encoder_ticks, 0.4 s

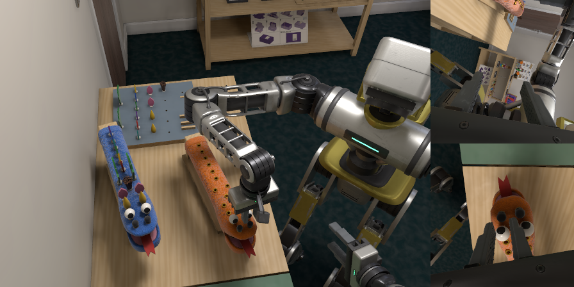R joints 95 40 -79 109 -81 102 9, 402 -138 190, 0 0 -100, 88 -47 0, 22. L joints 67 53 -69 109 146 -68 14, 329 57 202, -44 -84 -31, -15 -27 95, 56. Torso joints 358. Base. Camera 887 134 1107, -51 -41 -76, -63 78 1
3130,2500,1146,3287,1121,3207,2147,22,2806,2651,1259,3287,3704,1271,2205,56,358,0,0,2048

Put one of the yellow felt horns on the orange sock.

3221,2673,1122,3347,1197,3237,2067,22,2806,2651,1260,3287,3704,1271,2205,56,358,0,0,2048
